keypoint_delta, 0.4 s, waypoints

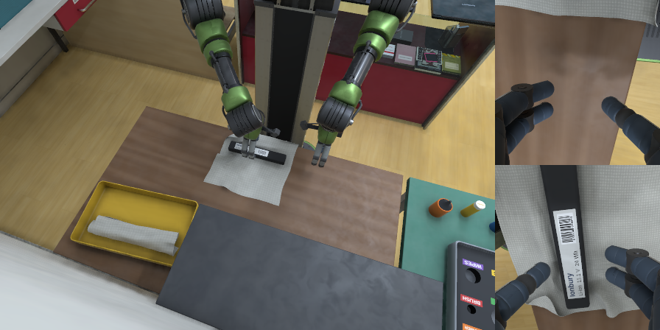R -2 839 534, -1 100 -2, -32 -2 -95, 52, tips 0 -35 145, 12 34 147, -12 35 147. L 216 839 492, -7 97 -21, 32 22 92, 46, tips 0 32 146, 12 -31 147, -12 -31 147. Base. Camera 902, -2 88 48, 100 2 0

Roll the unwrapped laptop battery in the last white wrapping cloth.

R515501506503500506501500497t500500500i500500500m500500501 L510501521499499492502499501t500499500i500500500m500500500
